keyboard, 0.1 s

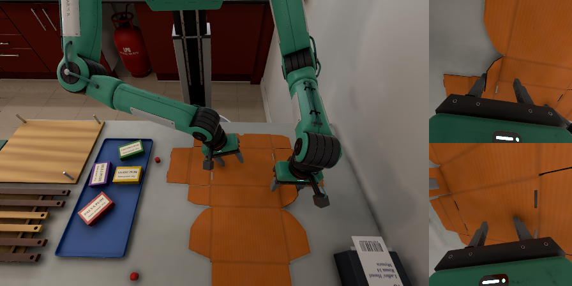R 58 591 349, 41 91 -1, -91 41 3, 59. L 213 564 238, -4 100 1, -100 -4 2, 61. Base. Camera 619, 0 81 58, 100 0 0

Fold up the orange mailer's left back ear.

L> a15 f3 x1
